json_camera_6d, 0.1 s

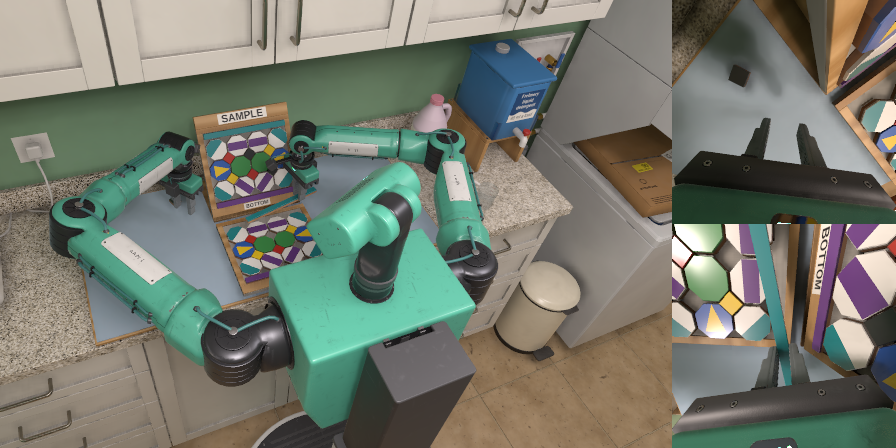R -108 -89 1600, -10 67 74, -61 -63 49, 15. L -422 -49 1522, -10 68 73, 88 40 -25, 37. Base. Camera 1207, 11 -67 -73
{"right": {"position": [-0.108, -0.089, 1.600], "rotation": [-0.789, 0.396, -0.470, -0.606, -0.628, 0.488], "gripper": 0.015}, "left": {"position": [-0.422, -0.049, 1.522], "rotation": [0.457, -0.621, 0.637, 0.884, 0.397, -0.247], "gripper": 0.037}, "base": [0.000, 0.000, 0.000]}

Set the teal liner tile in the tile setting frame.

{"right": {"position": [-0.141, -0.068, 1.589], "rotation": [-0.869, 0.295, -0.397, -0.483, -0.681, 0.550], "gripper": 0.008}, "left": {"position": [-0.451, -0.077, 1.550], "rotation": [0.630, -0.521, 0.576, 0.769, 0.521, -0.370], "gripper": 0.037}, "base": [0.000, 0.000, 0.000]}
